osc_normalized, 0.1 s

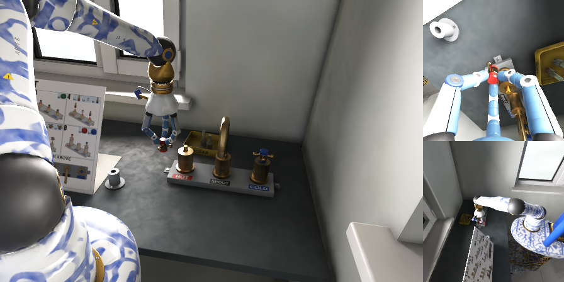R 531 94 128, -1 0 -100, 78 -62 0, 17, tips 0 -18 145, 14 8 144, -14 8 144. Base. Camera -78 -299 564, 79 32 -52, 40 -91 6

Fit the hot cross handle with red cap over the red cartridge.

[0.046, -0.084, 0.058, 0.002, 0.000, 0.044, 0.96, 0.000, 0.000, 0.000, 0.000, 0.000, 0.000, 0.000, 0.000, 0.000, 0.000, 0.000, 0.000]
